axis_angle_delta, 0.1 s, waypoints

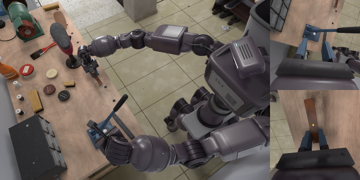R 666 -589 898, -3 36 -93, 100 9 0, 22. L 764 -87 1172, 12 -66 -74, -98 -18 0, 44. Camera 734 148 1876, -22 -44 -87, -87 49 -3

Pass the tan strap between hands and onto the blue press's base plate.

right position: -0.8 0.5 7.0; rotation: 0.97 0.06 0.23 0.3; gripper: 0.0
left position: 0.0 -0.2 0.0; rotation: 0.86 0.37 -0.35 0.3
